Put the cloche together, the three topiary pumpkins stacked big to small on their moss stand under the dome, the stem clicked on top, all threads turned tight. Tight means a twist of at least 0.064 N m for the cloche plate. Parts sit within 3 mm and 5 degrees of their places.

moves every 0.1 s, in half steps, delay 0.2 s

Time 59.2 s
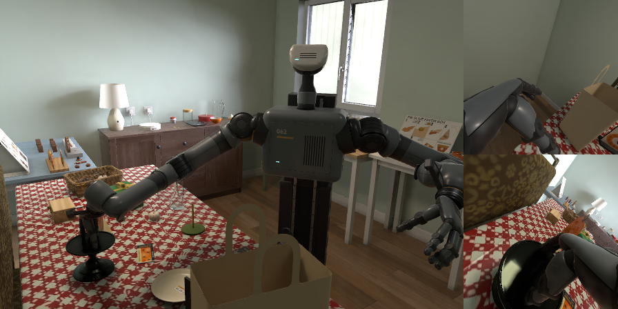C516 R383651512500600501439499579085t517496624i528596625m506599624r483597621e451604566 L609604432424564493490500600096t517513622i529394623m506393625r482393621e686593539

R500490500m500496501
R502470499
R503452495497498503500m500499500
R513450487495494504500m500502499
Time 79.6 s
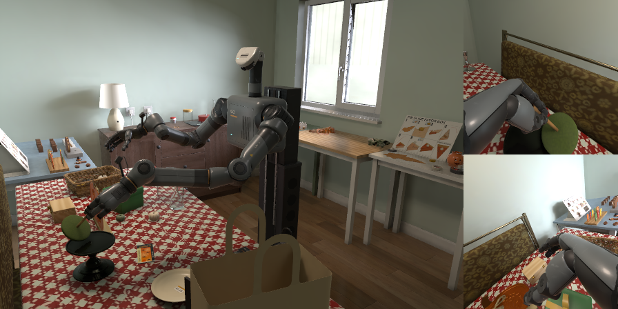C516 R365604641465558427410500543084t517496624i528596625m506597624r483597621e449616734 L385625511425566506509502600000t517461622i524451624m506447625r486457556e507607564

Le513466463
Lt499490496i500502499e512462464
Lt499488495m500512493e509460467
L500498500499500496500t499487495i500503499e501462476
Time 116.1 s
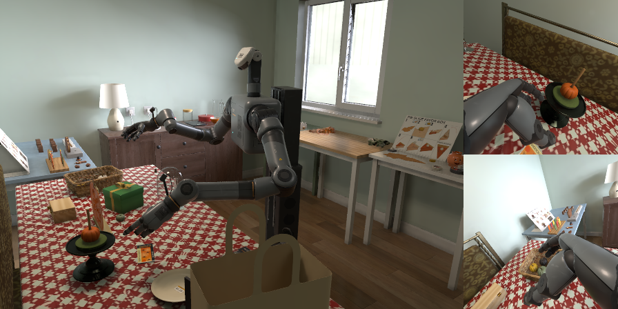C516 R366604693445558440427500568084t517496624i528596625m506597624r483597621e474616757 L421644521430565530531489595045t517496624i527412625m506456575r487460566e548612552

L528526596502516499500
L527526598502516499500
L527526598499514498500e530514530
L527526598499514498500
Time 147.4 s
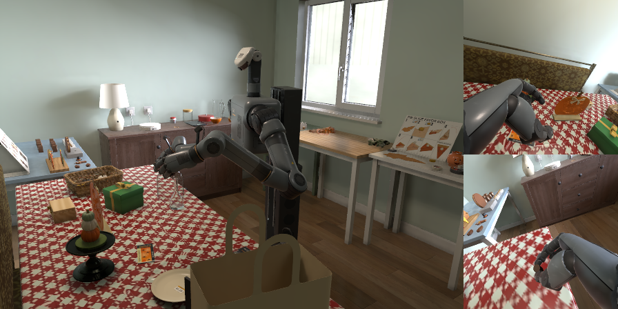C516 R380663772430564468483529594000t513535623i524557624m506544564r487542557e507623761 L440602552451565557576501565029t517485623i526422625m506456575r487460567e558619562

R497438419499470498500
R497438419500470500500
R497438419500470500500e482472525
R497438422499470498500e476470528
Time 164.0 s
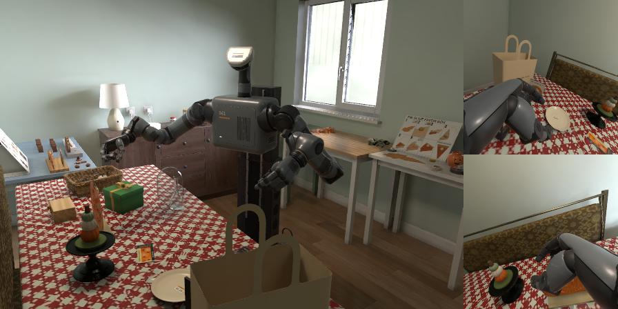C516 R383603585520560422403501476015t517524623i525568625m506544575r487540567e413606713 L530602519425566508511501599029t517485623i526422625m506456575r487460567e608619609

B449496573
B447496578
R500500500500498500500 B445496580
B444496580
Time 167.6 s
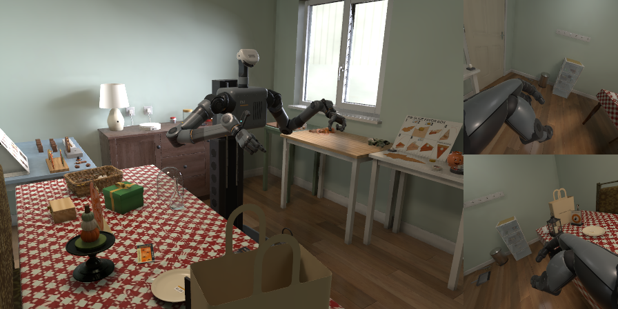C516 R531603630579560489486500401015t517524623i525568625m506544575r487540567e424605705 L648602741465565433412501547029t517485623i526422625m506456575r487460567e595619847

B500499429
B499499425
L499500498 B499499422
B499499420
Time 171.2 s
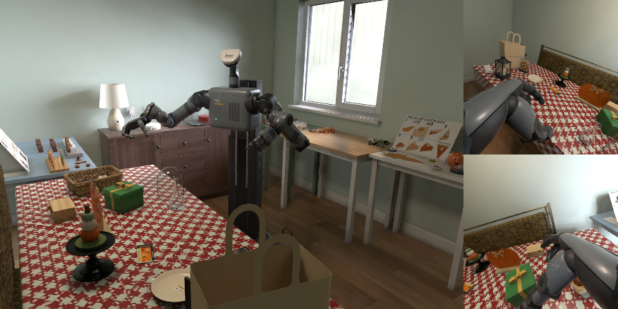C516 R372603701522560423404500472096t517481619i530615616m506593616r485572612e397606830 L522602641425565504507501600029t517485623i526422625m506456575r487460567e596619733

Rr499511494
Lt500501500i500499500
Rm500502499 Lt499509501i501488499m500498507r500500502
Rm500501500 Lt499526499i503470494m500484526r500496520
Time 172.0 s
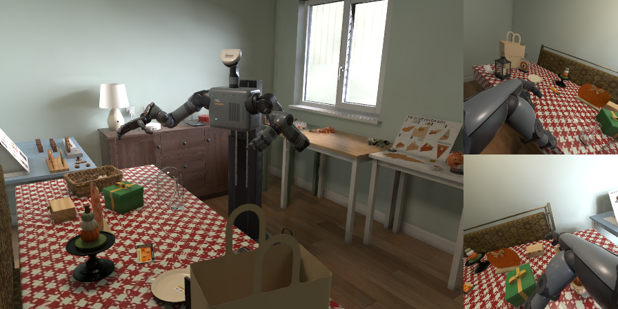C516 R372603701522560423404500472096t517464606i532630606m506631607r480630604e397606830 L522602641425566505507501600073t516508623i529396620m506442601r487456588e596619733

hold
Lr499492494
Lt499509492
hold
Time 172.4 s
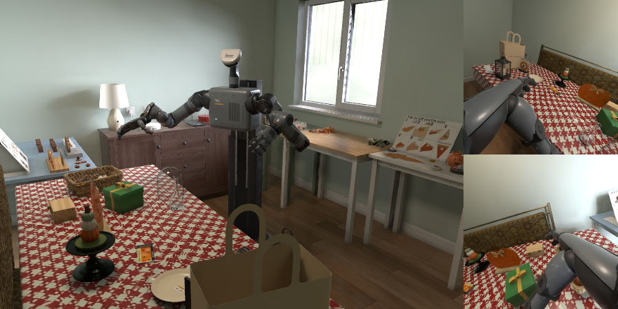C516 R372603701522560423404500472096t517464606i532630606m506631607r480630604e397606830 L522602641425566504507501600096t518527615i532371607m506370608r480372606e596619733

hold
Lt500501498
Lt500501499
R503506497500496500500 L491506505
R506516495500490500500 L476514512
R511530491500482500500 L458526522501498502500
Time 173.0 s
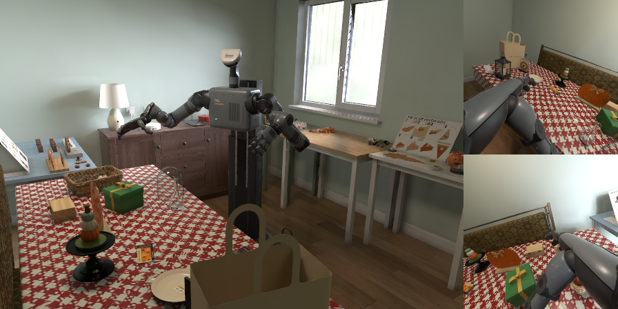C516 R372603701522560423404500472096t517464606i532630606m506631607r480630604e397606830 L522602641425566504507501600096t517537607i532370606m506369607r480370604e596619733

R515542487499476498500 L440538531500496503500
R521552485499470498500 L430544538
R523556484499466498500 L424546540500498503500
R523558481499464498500 L420550541500496503500
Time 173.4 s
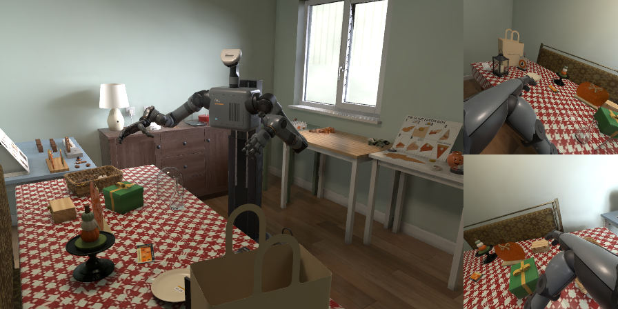C516 R375609699532560427408500460096t517464606i532630606m506631607r480630604e397605831 L513608645424565503505501600096t517537607i532370606m506369607r480370604e593622737

R523558481499466498500e468456490 L420552541500496503500
R523556481499466498500e463450481 L421550542500496503500
R523558481499464498500e460446471 L421550542
R522556482500466500500e463450458 L421550540501498504500
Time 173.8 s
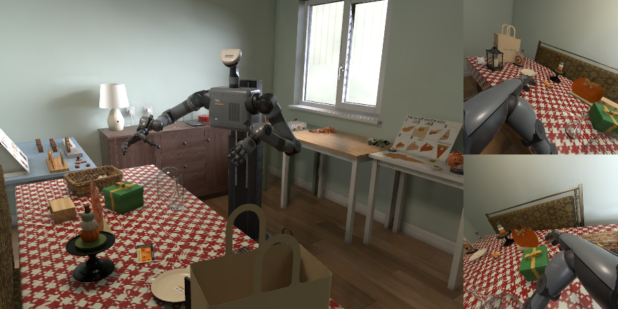C516 R380620696549559435420501440096t517464607i532630606m506631607r480630604e392598830 L498617653423564501503501600096t517537607i532370606m506369607r480370604e585628743

R519558482500468500500e473476452 L420552541501496504500
R520558481500466500500 L421552542
R525556480500466500500 L421550542501496502500e453514528
R526552481497466500500 L420550541500496503500e475506508
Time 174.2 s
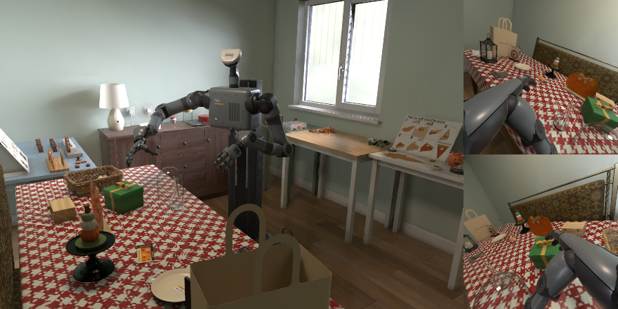C516 R387634692566558452441501420096t517464607i532630606m506631608r480630604e385590822 L478630663421561499500501600096t517537607i532370606m506369607r480370604e573634751

R523546484499470498500 L421550540500498503500e479506499
R520536486500476500500 L427548540501498504500e476506496
R512526490501484502500 L434542537e480506491
R506516495500492500500 L445534530500498503500e486504483
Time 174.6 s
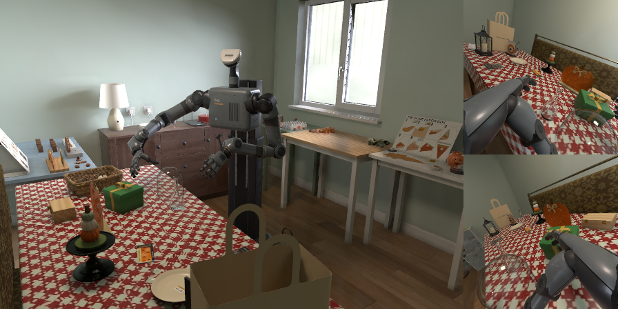C516 R392645688576556467460500408096t517464607i532630606m506631608r480630604e388602811 L463640671421561497497501600096t517537607i532370606m506369607r480370604e565636755

R504506499500496500500 L458524522e491502479
L477516514e497502484
R500500500 Le501502492
L500502500
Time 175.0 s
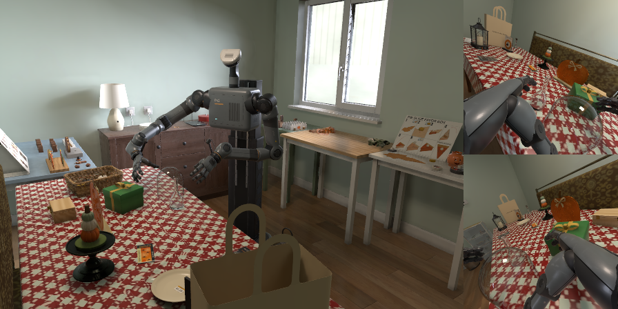C516 R394650687579556475470500405096t517464607i532630606m506631608r480630604e389605806 L448649679419559496496501600096t517537607i532370606m506369607r480370604e561637752

hold
hold
hold
R519510495 L484510500e494500484
R537520488498500501500 L466522500e485502466
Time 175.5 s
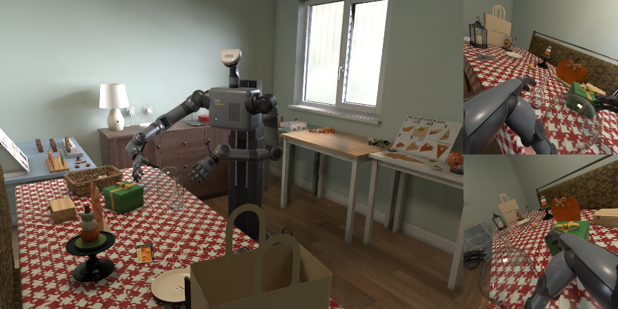C516 R394650687579556475470500404096t517464607i532630606m506631608r480630604e389605806 L447650680419559496496501600096t517537607i532370606m506369607r480370604e561638751

R547526484 L453530497e479502453
R548528483 L451532497e476502447
R543524485 L457526499e479500453
R535518489 L466520500e480500470
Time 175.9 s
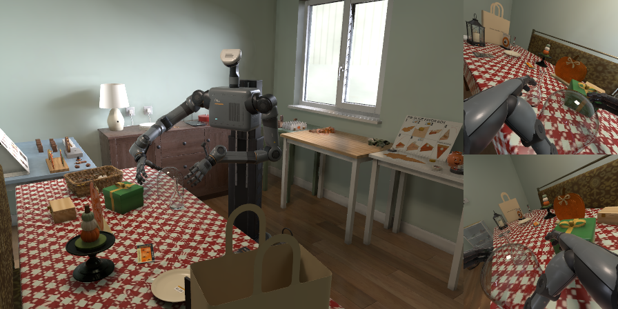C516 R401654685579557475470499404096t517464607i532630606m506631608r480630604e390607805 L441654679419559496496501600096t517537607i532370606m506369607r480370604e558638744

R532516492 L472516500e481498474
R528516493 L474516500e483496470
R525516492 L475516498e482496476
R522512492 L476514499e484498477
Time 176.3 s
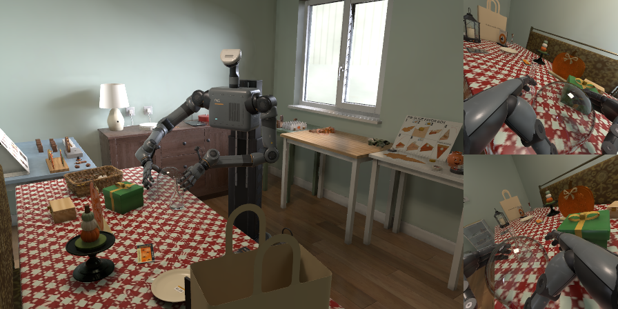C516 R409658682579557475470499404096t517464607i532630606m506631608r480630604e392610803 L433659679419559495495501600096t517537607i532370606m506369607r480370604e553638736

R515508496 L484506500e490498482
hold
L501500502
hold
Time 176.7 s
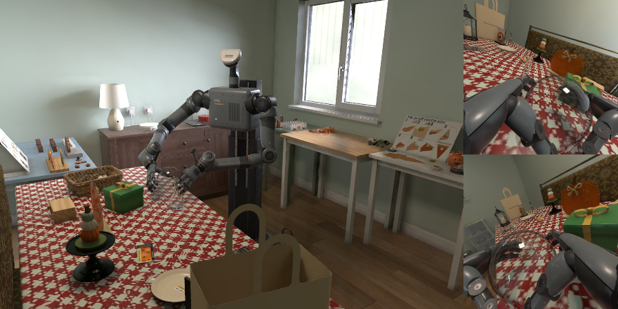C516 R414661680579557475470499404096t517464607i532630606m506631608r480630604e393611802 L428662678419559495495502600096t517537607i532370606m506369607r480370604e550637731

hold
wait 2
R500500500 L499500498
hold
hold
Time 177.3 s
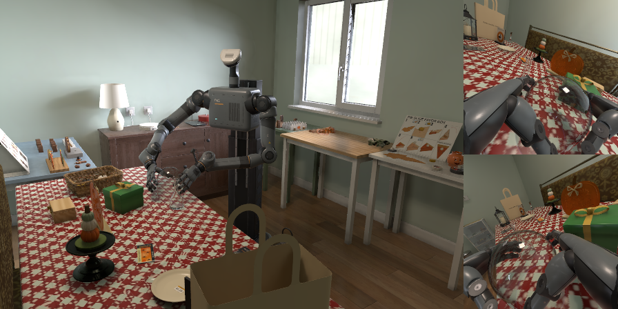C516 R414661680579557475470499405096t517464607i532630606m506631608r480630604e393611802 L428662679419559495495501600096t517537607i532370606m506369607r480370604e550637731

hold
R500500500t500505504i499494505m500494505r501494505 Lt500495503i499506505m500505505r501505505
Rt500509508i499489509m500489509r501489509 Lt500492507i499511509m500511509r501511510
Rt500512510i499488510m500488510r501488510 Lt500489509i499511509m500512510
Rt500509507i499489509m500488509r501488509 Lt500488508i499511508m500513509r501512509
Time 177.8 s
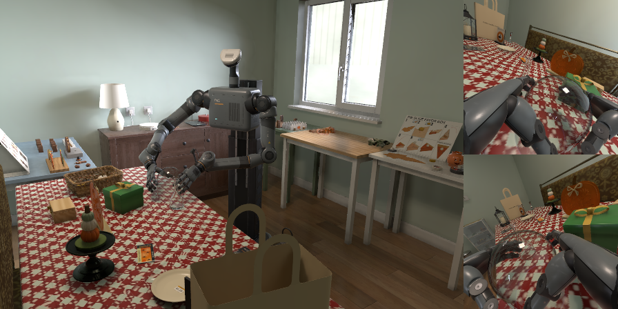C516 R414661680579557475470499405096t517464607i532629607m506630608r480630605e393611802 L428662678419559495495502600096t517536607i532371607m506370608r480370604e550637731

Rt500499500i499495504m500488508r501488508 Lt500492505i500498498m500512508r501513508
Rt500494494i500501499m500487507r501487506 Lt500503498m500510506r501513507
Rt500500499i499494503m500500499r500496502 Lt500499500i500505502m500501499r500502501
Rt500507504i499491504m500499498 Lt500493503i499509505m500501498
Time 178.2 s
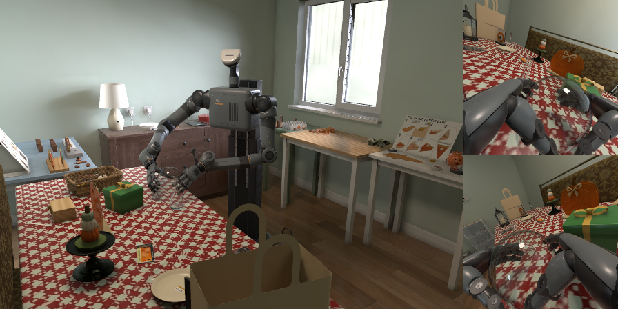C516 R413661680578557475470499405096t517473615i531621615m506617619r481616616e393611802 L428662678419558495495502600096t517527615i531378614m506382619r481383615e550637731

Rt500516510i499488506m500499499 Lt500490505m500499497
Rm500496501r500501500 Lt501495502i500504502m500500499
Ri499489504r500499501 Lt500499501i500505503m500503501r500501501
Rt500508504i499488505m500496501 Lt500498502i500507504m500504503r500502502
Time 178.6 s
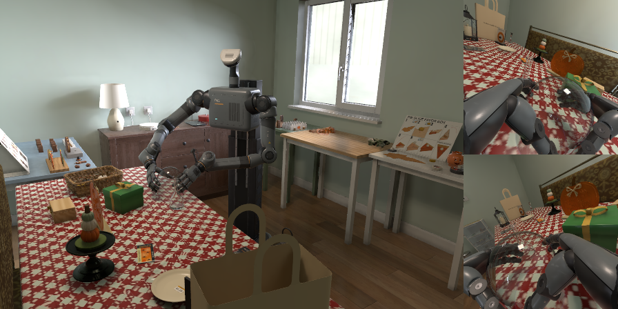C516 R413661680578557474470499405096t516474616i530617617m506614620r482610619e393611802 L428662678419559495495502600096t517523617i531381615m506384619r481387618e550637731

Ri499488505 Lt500496503m500505503r500503502
Ri499489505 Lt500494503i500507504
Ri499488505 Lt501487503i499513507m500509504r501506502
R504492499 L496490501r501506502
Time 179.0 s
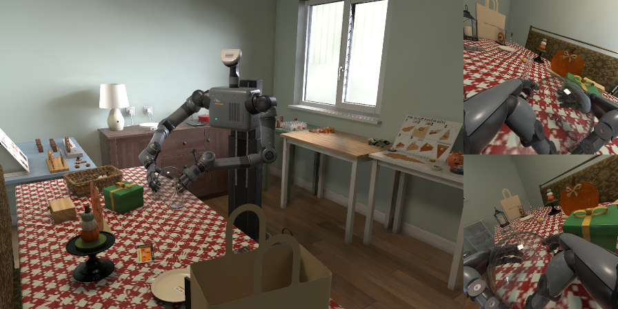C516 R413661680578557474470499405096t516477617i530616618m506613621r482609620e393611802 L428662678419558495495502600096t516523618i530381616m506385620r482389619e550637731

R503472500 L496470501i499514507m500510504
R506454501 L494450502t501490503i499515507
R508446504t501511504i499486506m500490504r500498501 L497442505t501488504i499514506r500502501
R514440507498500501500t501516504i499483507r501492501 L502438509500506500500t501485505e507496481
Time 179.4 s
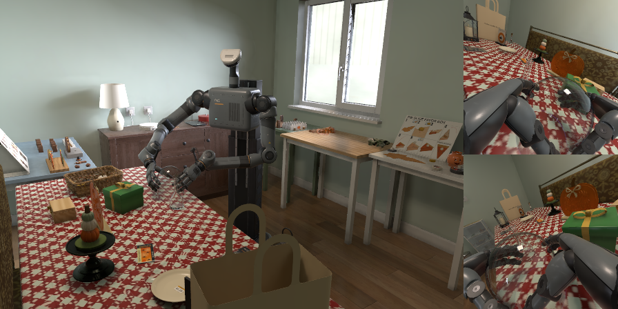C516 R413658680578557474469499405096t516476617i530615619m506611621r482609620e392610803 L428659678419559495495502600096t516521618i530382617m506386622r482394621e550637731

R523436512498504501500 L513434513500508500500e518494477
R535432520500506500500 L523428518500512500500t502483505i499513505e527492480
R547424528500506500500i499485506m500493502 L532422526500514500500e534492482
R552422532500508500500 L537420529498514501500e537490482
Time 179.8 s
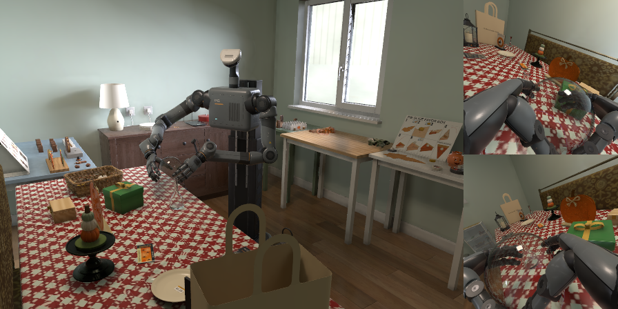C516 R414646682577557472467499406096t516478617i530614620m506609624r482603621e388603807 L430647679419559496496502600096t516522617i530383618m506387623r482395622e552637729

R554422533499508498500 L538418530500514503500e536488481
R556422529499508498500 L537418526501516502500
R556422521500510497500 L538418518500516500500i499513506r500503501
R558420507500510497500 L539416504498516501500
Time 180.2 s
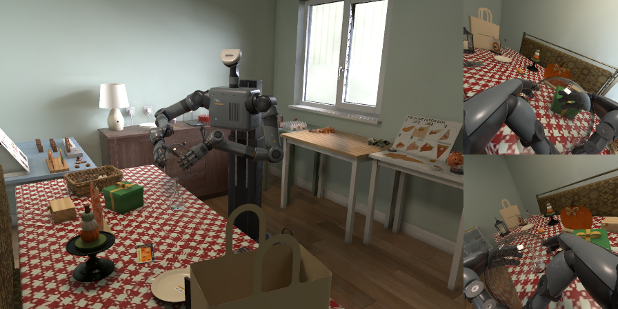C516 R423629689575557466460499408096t516479618i530616619m506609624r483601621e386597817 L438630685419559502504501600096t516520618i530383617m506386622r482394622e560635726

R559422490500508500500 L541418487498516501500
R557424471500508500500 L537422469500516500500i500513505r500503501e526468444
R548428455500510500500 L530426454500516500500e522462435
R531434440499510498500 L511432441498518501500
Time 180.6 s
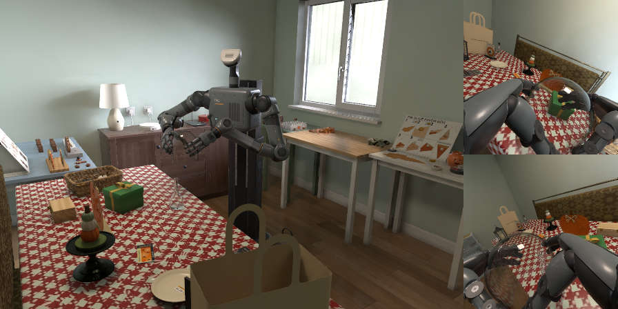C516 R433611691571557459451499413096t515479618i530616619m506609624r483601621e390602819 L448613685420559510513501599096t516520618i530382617m506386622r482395622e567631719

R506442432499510498500t503512504i499483507m499492502 L488438432498518501500
R485450429500508500500 L468446430498516501500
R474460431500508500500 L452456433498514501500t501486504i500513506r500504501
R471470441500508500500 L451466444498514501500
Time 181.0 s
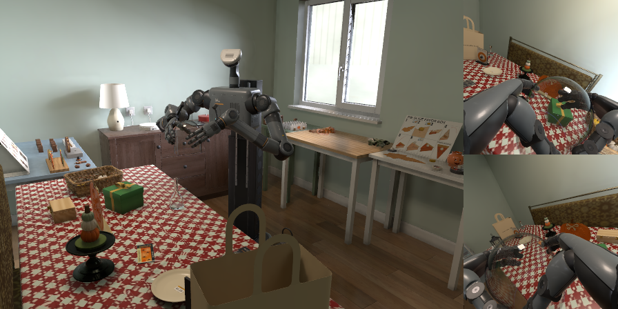C516 R437597679567557452443499418096t515479618i530615619m506609624r483601621e390607801 L452598672421559518523501597096t517520618i530382617m506386622r482394622e568623705

R480478454500504500500 L461474460498512501500
R493486472 L475482479i500513506m499509502r500505501
R503492487 Li500512505m499509502r500505501
Li500512505m499509502r500505501
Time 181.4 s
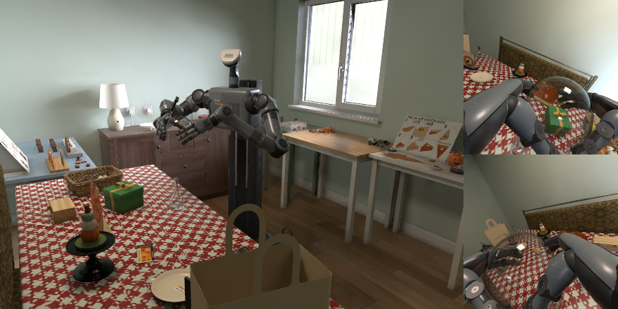C516 R429590666564557448438499422096t516479618i530615620m506609624r483601621e389604789 L444592658423559524530501595096t517520618i530381617m506386622r482394622e560616694

R510500497500498500500
Ri499483506m499492501 Li500513506m499509502r500505501
Ri499483506m499492501 Li500513506m499509502r500505501
Ri499484506m499492501 Li500513506m499509502 B500500502
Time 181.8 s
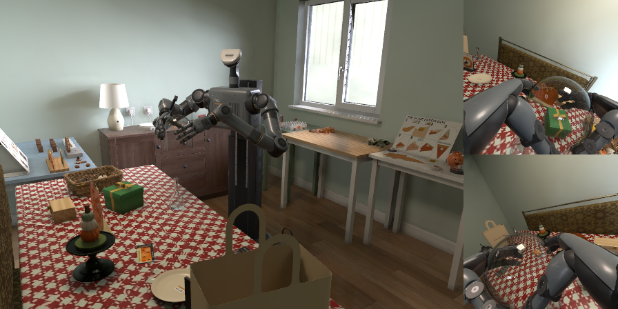C516 R429589665563557448437499422096t516479618i530615620m506609624r483601621e389604787 L443590657423559523530501595096t517520618i530382617m506386622r482395622e559616693

R509500498i499484506m499492502 Li500512505m499509502 B500500508
Ri499484506m499492502 Li500512505m499509502 B500500517
Rt503512503i499484506m499492501 L494498508i500512505m499509502 B500500528
R512500495i499483506m498492501 L497498505i500512505 B500500537
